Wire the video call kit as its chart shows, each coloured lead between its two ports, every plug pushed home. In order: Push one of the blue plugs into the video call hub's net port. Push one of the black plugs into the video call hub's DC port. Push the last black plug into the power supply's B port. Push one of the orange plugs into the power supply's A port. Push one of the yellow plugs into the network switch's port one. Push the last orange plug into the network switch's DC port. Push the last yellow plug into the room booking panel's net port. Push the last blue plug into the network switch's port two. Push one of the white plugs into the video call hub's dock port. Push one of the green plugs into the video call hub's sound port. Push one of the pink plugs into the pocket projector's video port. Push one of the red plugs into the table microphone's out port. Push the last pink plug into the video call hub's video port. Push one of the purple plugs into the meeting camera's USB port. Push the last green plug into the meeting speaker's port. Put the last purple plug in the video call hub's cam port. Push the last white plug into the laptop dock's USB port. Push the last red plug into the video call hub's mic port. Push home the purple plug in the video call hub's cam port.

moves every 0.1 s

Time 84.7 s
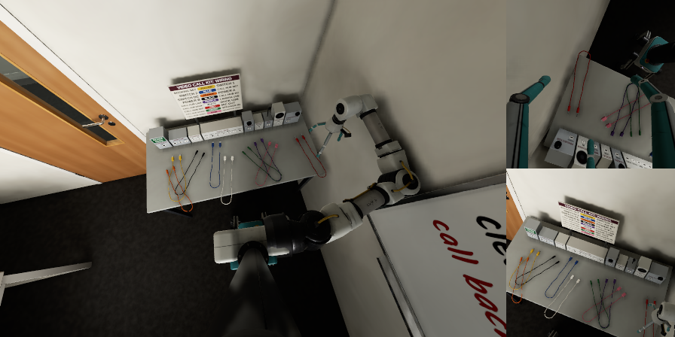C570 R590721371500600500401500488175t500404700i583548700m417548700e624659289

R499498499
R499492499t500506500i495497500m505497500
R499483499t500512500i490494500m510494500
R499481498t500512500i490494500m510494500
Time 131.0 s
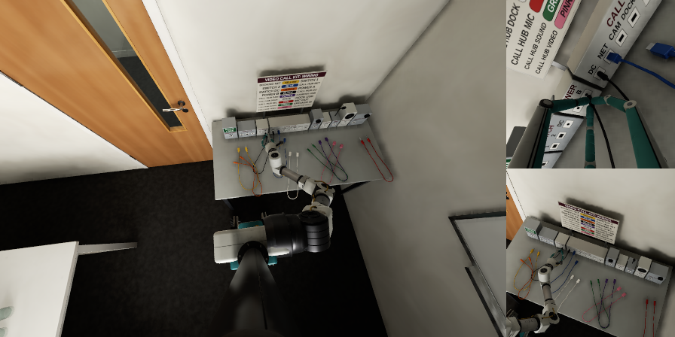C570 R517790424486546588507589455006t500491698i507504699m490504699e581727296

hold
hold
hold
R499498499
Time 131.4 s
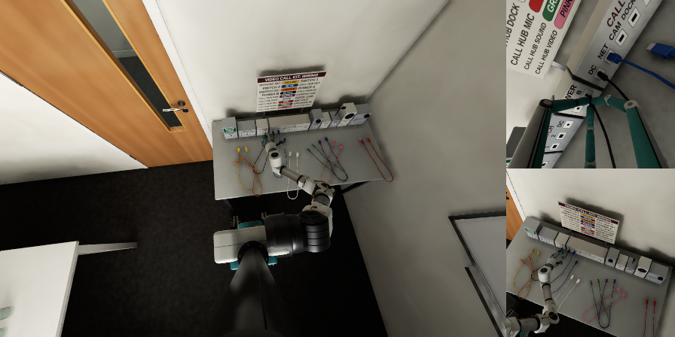C569 R517790424486546588507589455006t500491698i507504699m490505699e581727296

R500498494
R501499490
R501499487
R500498489
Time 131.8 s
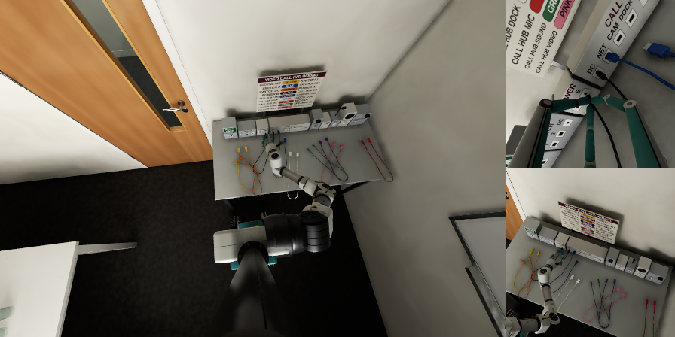C570 R517790421486546588507589455005t500491698i507503699m490504699e583727294

R500498493
hold
hold
hold
hold
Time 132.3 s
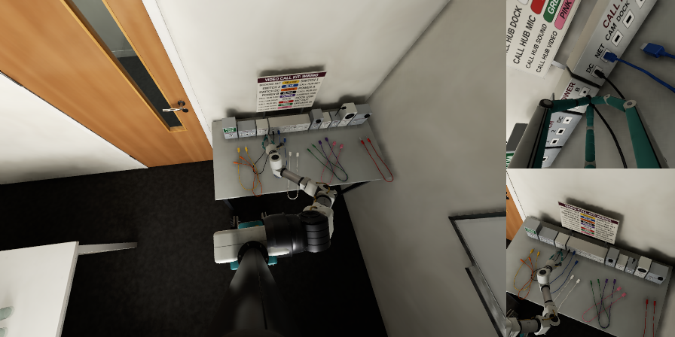C570 R517790420486546588507589455005t500491698i507503699m490504699e584727293

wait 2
R499498500503503500500
R498498502506505500500
R498499503506504500500
R498499504
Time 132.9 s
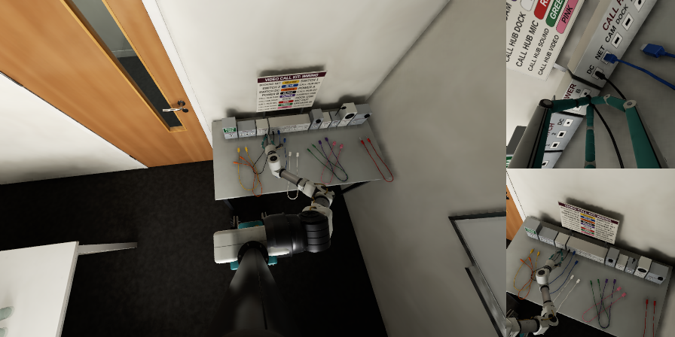C570 R517790421490542590505591459005t500491698i507503699m490504699e581729292

R498499504
R498500503
R498500503
R498499503
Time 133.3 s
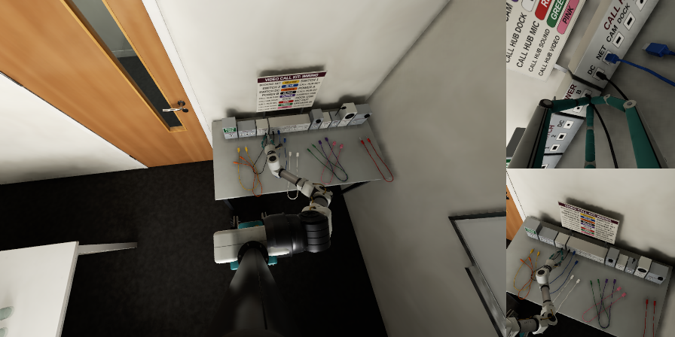C570 R517790422490541591505591460005t500491698i507503699m490504699e579730292

R498498504
R498498504
R498498505
R498497505
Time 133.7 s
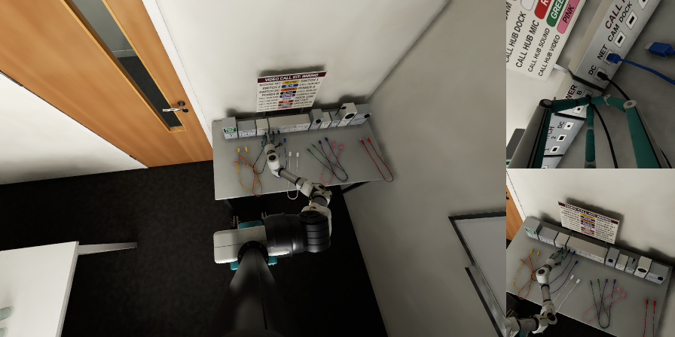C570 R517790424490541591505591460006t500491698i507503699m490505699e578730294

R499497505
hold
hold
hold
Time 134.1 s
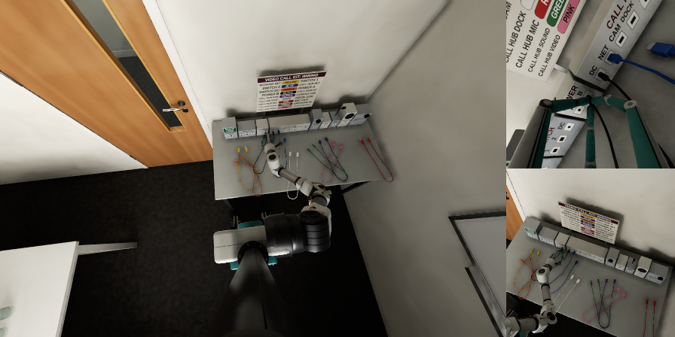C570 R517790424490541591505591460006t500491698i507504699m490505699e578729294

Rt500502500i495497499m505497499
R499498502t500505499i491495497m509495497
hold
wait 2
R499497504
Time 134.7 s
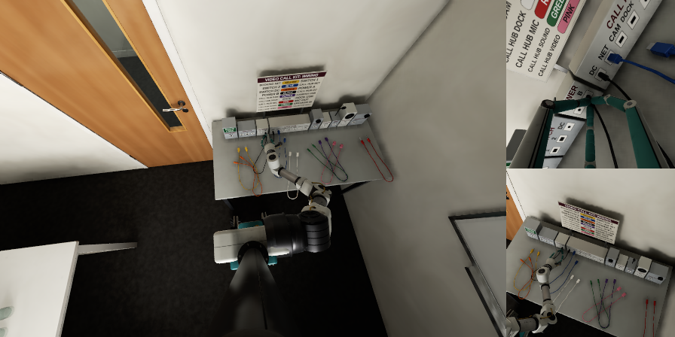C570 R516790424490541591505591460003t500494698i507503699m490504699e578729294

R499497506
R498496508t500501499
R498496509
R498496510
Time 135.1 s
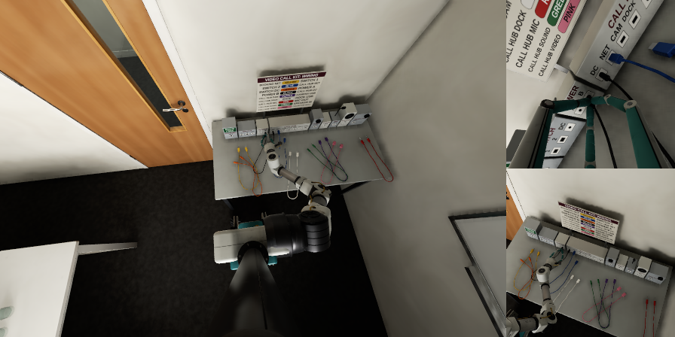C569 R516790426490541591505591459003t500494697i507504699m490505698e577729295

R499496511
hold
hold
hold
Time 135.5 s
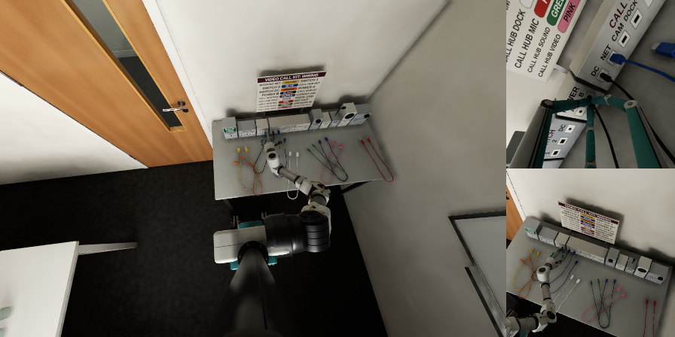C569 R516790427490541591505591459004t500495697i507504699m490505698e577729296

hold
R500496503i492496497
R500496500t500498501i495498499m505497499
R500496499t500492502i503502500m499501500
R500496497t500488502i508505501m494503501
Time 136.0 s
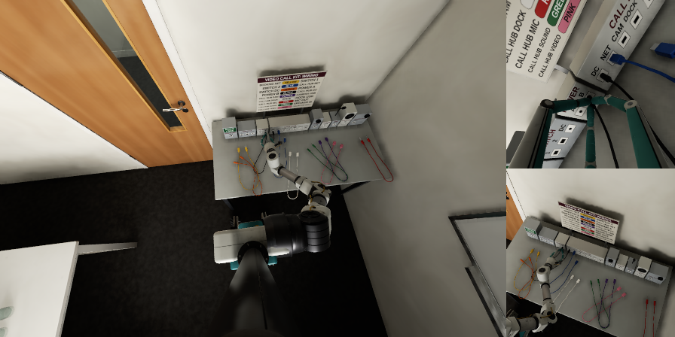C570 R516790426490541591505591459005t500494698i507504699m490506699e577729295

R500495495i509505501m494504501
R501494492t500494501m494503501
R501488487t500498500m498501500
R500484482
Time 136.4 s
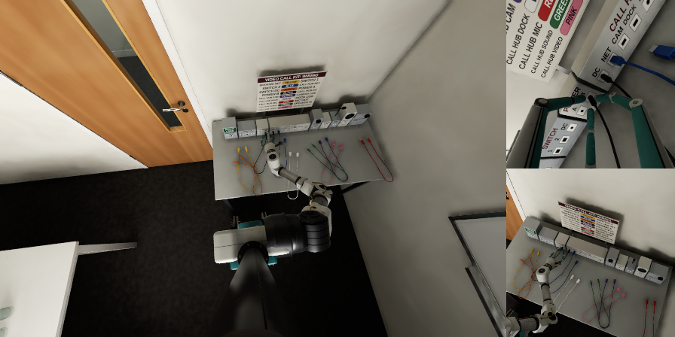C570 R517788424490541591505591460024t500482700i516509700m484509700e579729293

R491486473
R482492464500499500500
R474496457499493500500
R474498455499487499500
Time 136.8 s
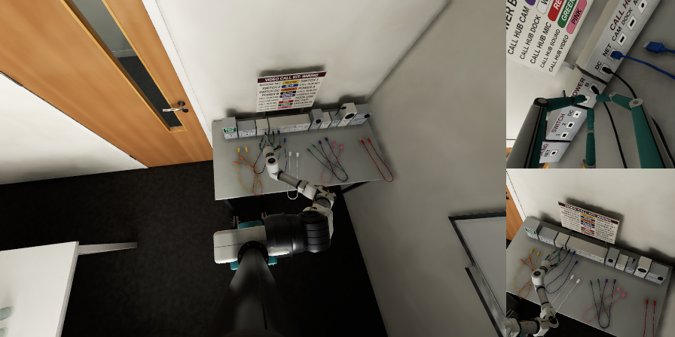C570 R512785413488541590506591459024t500482699i516509700m484509699e583729289

R477498459498481499500
R480499464498478499500
R483499469497477499500
R484499472497477498500
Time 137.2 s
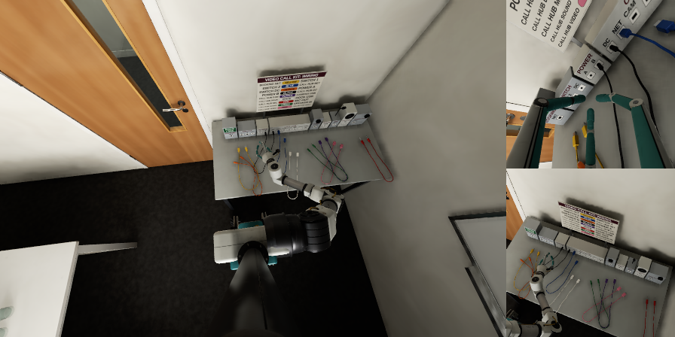C570 R504785401469544584516590460024t500482699i516509700m484509699e592725286

R485498473497477498500
R485499474497477498500
R485499473497477499500
R483500471497477499500
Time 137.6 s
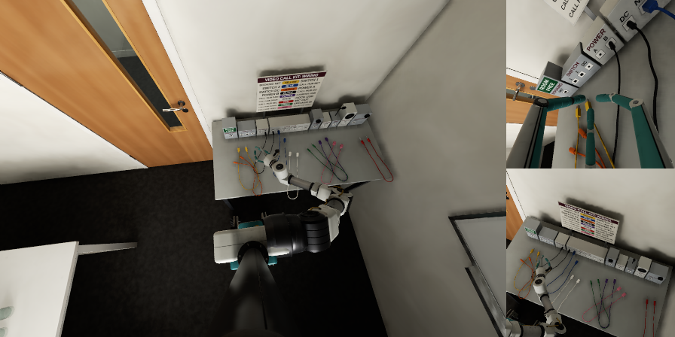C570 R497785391449547572528588462024t500482699i516509700m484509699e599718287

R480501467497478499500
R477504463498480498500
R477508463498485499500
R479510467499491499500
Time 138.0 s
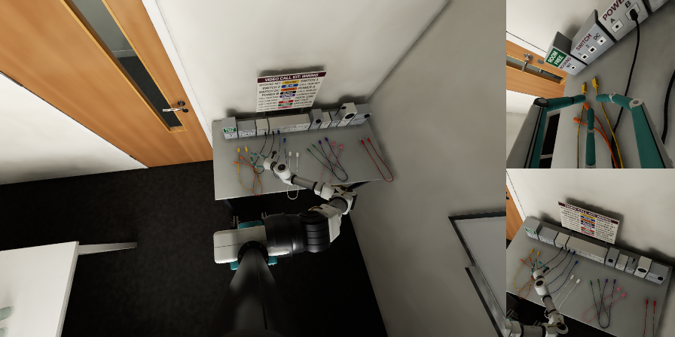C570 R490787379435550558538587468024t500482699i516509700m484509699e602715287

R483511473
R487509480
R492506488
hold
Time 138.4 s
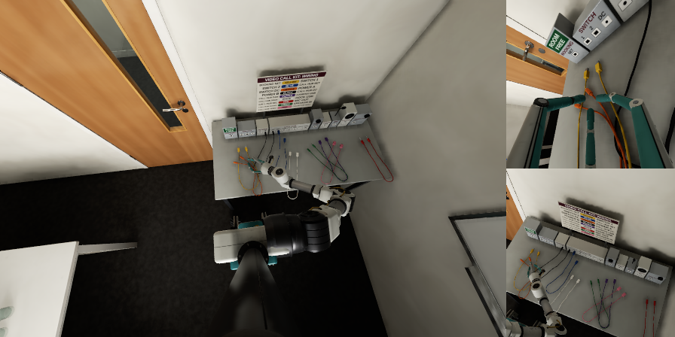C570 R485791371433550555539586469024t500482699i516509700m484509699e600718285

hold
hold
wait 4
R487501509500497500500
R476504519500496501500
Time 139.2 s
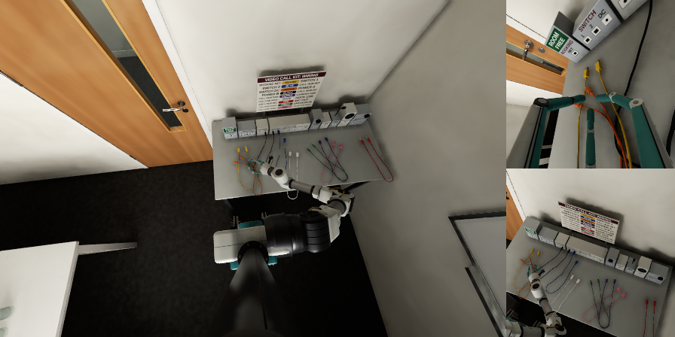C570 R485791371433550555539586469024t500482699i516509700m484509699e600719285

R469509525500495501500
R470513524
R478515516
R486514509
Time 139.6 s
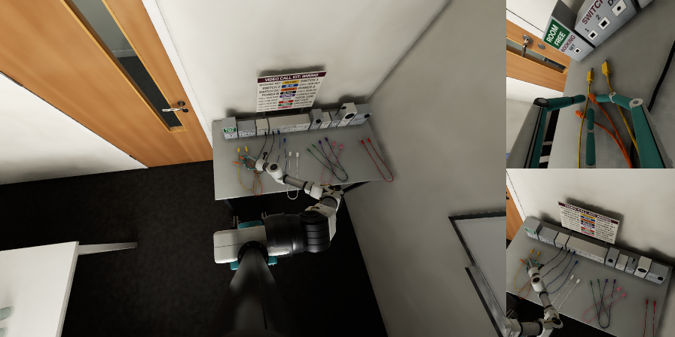C570 R475795379430550551540587470024t500482699i516509700m484509699e589724290

R493510503
hold
hold
hold
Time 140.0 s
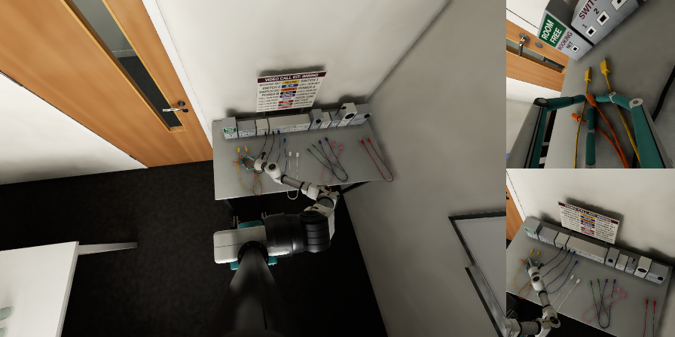C570 R473798380430550551540587470024t500482699i516509700m484509699e587726290

Ri499500500
hold
R499499500t500502500i497499500m502499500
R499500500t500505500i495498500m504498500
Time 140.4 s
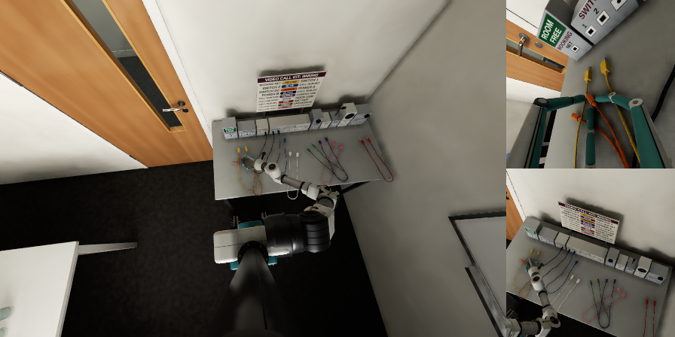C570 R473798380430550551540587470023t500482699i515508700m484508699e587726290

R498502500i495498500
R498503499t500505500i495497500m504498500
R498503499t500505500i496498500m504498500
R499502499m504499500
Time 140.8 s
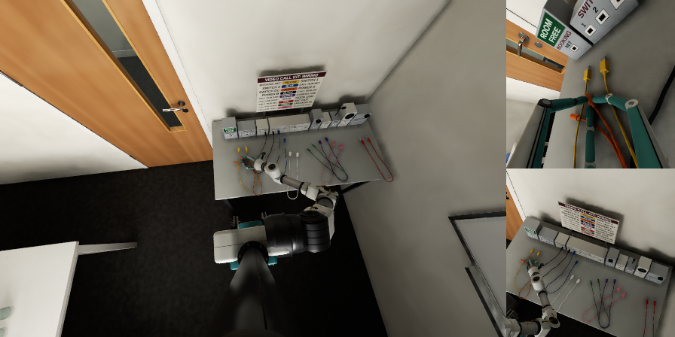C570 R473799381430550551540587470010t500489699i510504700m489505699e586727290

Rt500502499i495499498m504500499
Rt500502499i495499498m504500499
Rt500500501i499502500m502501500
Rt500501500i497500500m503501500
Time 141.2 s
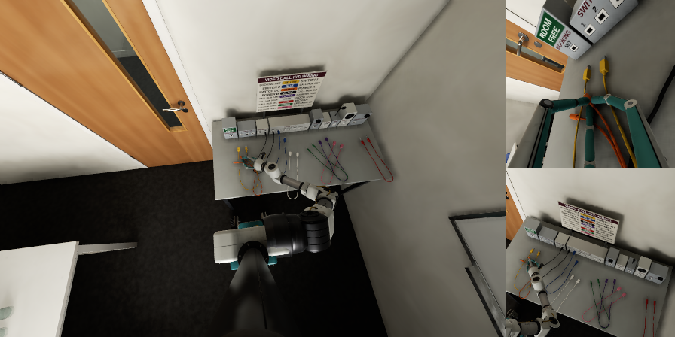C570 R473799381430550551540587470006t500491699i508503699m490503699e585728290

hold
Rt500503499i495499499m504500499
hold
R499497499i496500499
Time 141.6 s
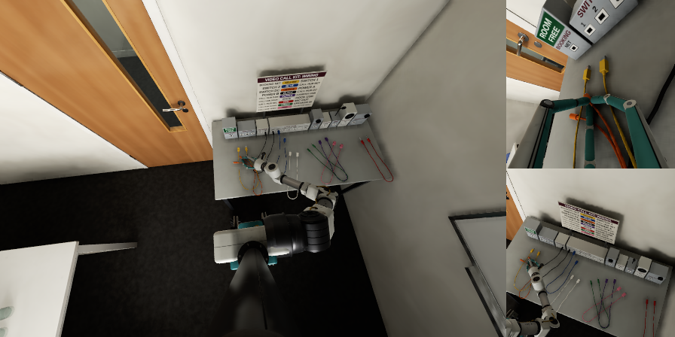C570 R473799381430550551540587470005t500492699i508502699m491503699e585728290

R499490499
R499483499
R500478499t500501500m503500500
R502473502i498500499m502500500
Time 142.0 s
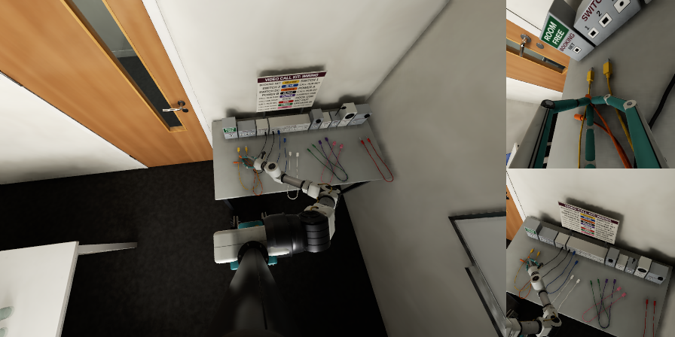C570 R473795381430550551540587470004t500493699i508503699m491504699e588724292

R508469506500502500500t500499500
R515468512500506500500i498500500
R523473517501513500500i498500500m502500499
R527481520501518501500
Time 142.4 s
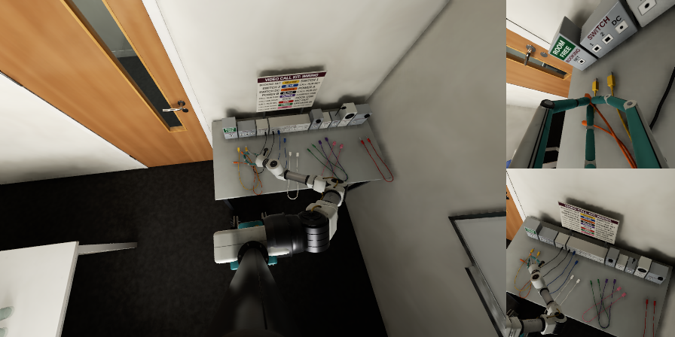C570 R477787383432550554539587469005t500492699i508504700m490505700e594714298

R527489519502522501500t500499501i500501500m502500500
R524494518502523501500
R521498516502523501500i500501500
R520499516502523501500
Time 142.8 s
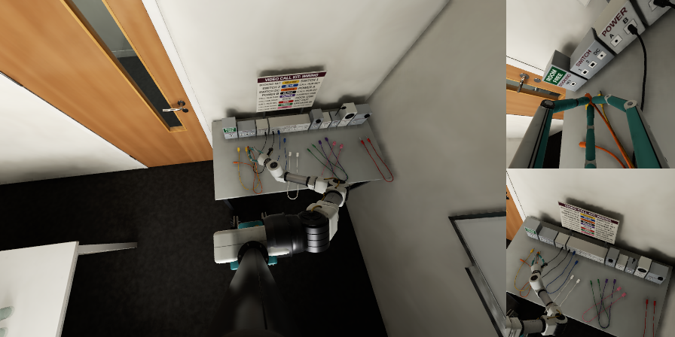C570 R487783392449548571528588461007t500491700i509505700m491505700e595715297

R520500516502524501500i499501499m502500499
R520500517502524500500
R521501518502524500500m503499499
R522503523502523500500
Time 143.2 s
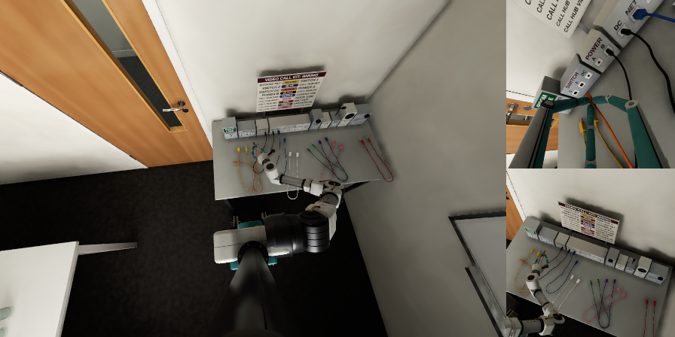C570 R496784399469546583516589457007t500491700i509506699m491505700e590720296

R525507531502522501500
R523510536502517501500i498499500
R518513537501511500500i497499500
R510514532
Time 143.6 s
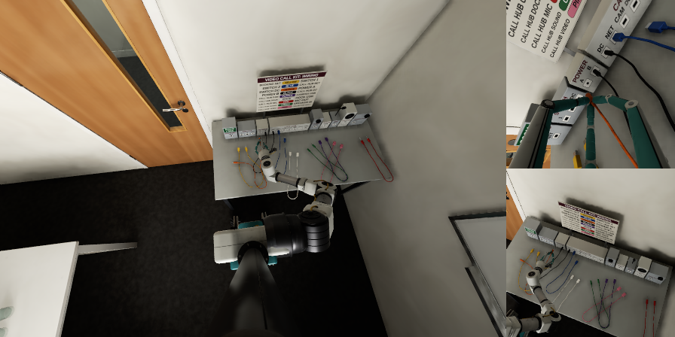C570 R505787410487544589506590456007t500491700i509505700m492505700e583724297

R504512525
R500509516i497499499
hold
hold
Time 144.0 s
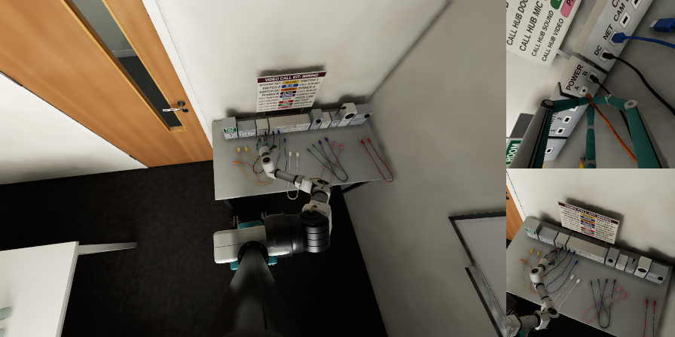C570 R506791417489544589505590456007t500491700i509505700m492505700e579725299

R499499500i497499499
hold
Ri496499499
Rm503500499
hold
